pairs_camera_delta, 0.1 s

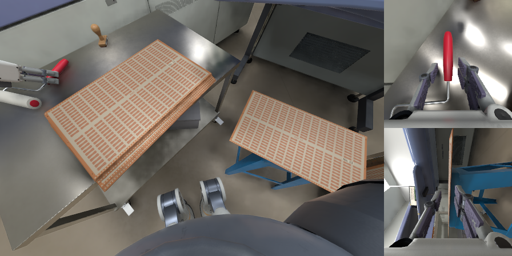R 481 270 442, 26 -89 38, 1 39 92, 30. L -542 -194 473, 7 -25 97, 97 25 0, 45. Camera 970, 0 -39 -92

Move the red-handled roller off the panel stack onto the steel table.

R: position x=+7 y=+1 z=+6 rotation rx=-0.1 ry=+0.4 rz=+2.1 | L: position x=+0 y=+1 z=+1 rotation rx=+0.0 ry=-0.1 rz=+0.1 grip=+1
